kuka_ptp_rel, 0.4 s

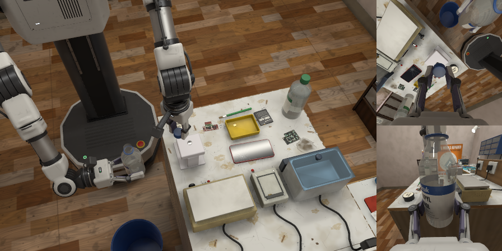R joints 85 -17 47 103 -79 36, 635 147 914, 0 100 0, 100 0 0, 55. L joints 134 5 87 -5 -47 133, 617 287 1028, 0 1 -100, -74 -67 -1, 28. Torso joints 692. Camera 1108 192 1825, -53 13 -84, 26 97 -1

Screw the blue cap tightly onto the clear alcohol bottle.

R: PTP_REL {A1 -0.05, A2 -0.03, A3 -0.12, A4 -0.02, A5 0.07, A6 0.08}
R: GRIP(45.7)
L: PTP_REL {A1 1.17, A2 -12.67, A3 -5.56, A4 10.94, A5 -6.56, A6 14.70}
L: GRIP(0.0)
